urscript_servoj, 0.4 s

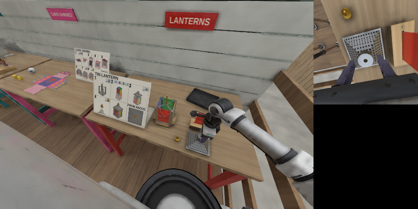R joints 78 92 -88 130 -87 89 -41, 597 -82 884, 0 0 -100, 100 6 0, 56. Torso joints 612. Base. Camera 245 32 1406, 64 28 -71, 40 -92 0
servoj([1.3667, 1.6141, -1.5439, 2.2755, -1.5212, 1.5579, -0.7222])
rq_move(125)
set_torso([0.612])
set_base([0.000, 0.000, 0.0000])

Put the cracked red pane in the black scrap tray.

servoj([1.3430, 1.7221, -1.3320, 2.2270, -1.2991, 1.6539, -0.7161])
set_base([0.000, 0.000, -0.0004])
